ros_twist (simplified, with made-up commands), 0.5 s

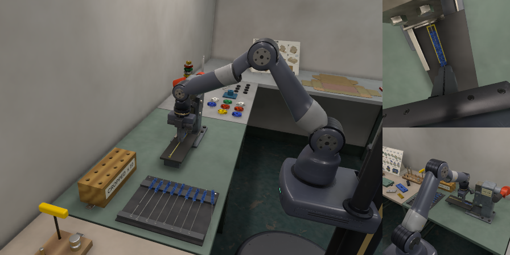R 607 -49 58, 0 -1 -100, -100 4 0, 1. Base. Camera 330 963 660, 20 -87 -46, -96 -26 6

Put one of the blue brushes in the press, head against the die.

twist: {linear: {x: 0.001, y: -0.020, z: 0.000}, angular: {x: 0.00, y: 0.00, z: 0.00}}
gripper: {position: 0.000}
cmd_vel: {linear: {x: 0.000, y: 0.000}, angular: {z: 0.000}}
